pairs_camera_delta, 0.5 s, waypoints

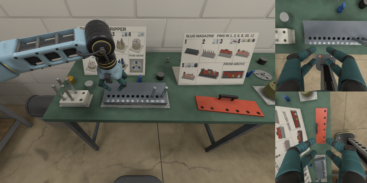R 501 -118 370, 1 57 82, -10 82 -57, 26, tips 19 -21 131, 19 21 131, -19 21 131, -19 -21 131. L -95 -28 488, 0 46 89, 100 1 0, 23, tips 19 20 131, 19 -20 131, -19 -20 131, -19 20 131. Base. Head 0 50. Camera 555, 0 -64 -77

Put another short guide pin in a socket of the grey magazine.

R: position x=-1 y=+0 z=+0 rotation rx=+0.0 ry=+0.1 rz=+0.0 grip=+1 thumb thumb_x=+0 thumb_y=+0 thumb_z=+0 index index_x=+0 index_y=+0 index_z=+0 middle middle_x=+0 middle_y=+0 middle_z=+0 ring ring_x=+0 ring_y=+0 ring_z=+0 | L: position x=-204 y=-13 z=+7 rotation rx=-9.4 ry=+0.1 rz=-0.3 grip=+1 thumb thumb_x=+0 thumb_y=+0 thumb_z=+0 index index_x=+0 index_y=+0 index_z=+0 middle middle_x=+0 middle_y=+1 middle_z=+0 ring ring_x=+0 ring_y=+0 ring_z=+0 | base forward=+0 left=+0 turn_left=+0.0
